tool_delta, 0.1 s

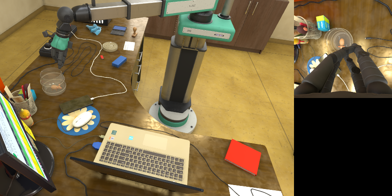R -399 623 886, -29 95 -15, 10 19 98, 0, tips 18 23 138, 18 32 158, -18 9 155, -18 -9 155. Camera 1536, 6 68 73, 100 -9 0

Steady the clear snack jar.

R521482518487491500500t500510492i500486498m500499500r500501500
